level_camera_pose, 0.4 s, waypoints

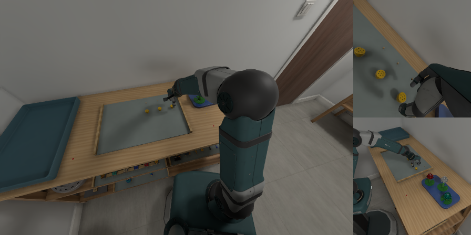R -30 557 548, 0 100 0, -35 0 94, 30, tips 15 16 124, 15 78 125, 6 43 74. Camera 615, 0 80 61, 100 0 0
R493639387500600500465500594030t500500500i500500500m500500500

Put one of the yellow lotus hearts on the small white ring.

R492643387500600500465500594024t500504500i500495500
